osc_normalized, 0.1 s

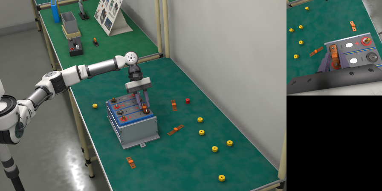R 745 313 147, 18 -55 -82, -95 -31 0, 28. Base. Camera 771 -1079 1160, -1 82 -57, 100 -4 -8

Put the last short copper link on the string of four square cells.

[0.000, 0.000, 0.037, 0.002, -0.002, 0.006, 0.49, 0.000, 0.000, 0.000]
